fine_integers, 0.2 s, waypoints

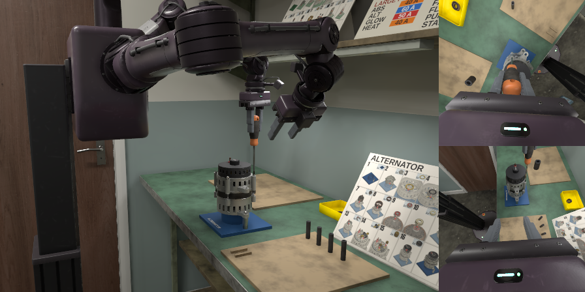R 427 -276 366, 1 71 -71, 100 -1 0, 50. L 511 15 342, 1 1 -100, -92 -39 -1, 31. Base. Camera -93 -1051 494, 40 90 -17, 91 -41 0
42666,-27594,36560,-17672,-17551,-7338,4979,51106,1484,34204,-26159,17230,-10,3144,0,0,0

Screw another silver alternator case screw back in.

42698,-27596,36563,-17674,-17549,-7332,4979,51143,1532,33843,-21014,23235,-24,2316,-10,-16,-2
